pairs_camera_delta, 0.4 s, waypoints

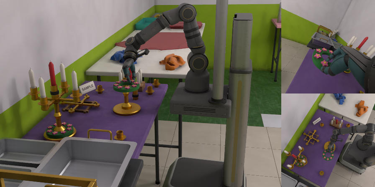R -43 -63 1659, 24 97 -6, -55 8 -83, 11, tips 13 23 104, 13 56 105, 5 38 53. Camera 1460, -4 -93 -36

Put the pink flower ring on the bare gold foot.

position x=-20 y=-86 z=+68 rotation rx=-0.5 ry=-14.0 rz=-5.7 grip=-11 thumb thumb_x=+1 thumb_y=+14 thumb_z=-4 index index_x=+2 index_y=-15 index_z=-5 middle middle_x=+0 middle_y=+0 middle_z=+0
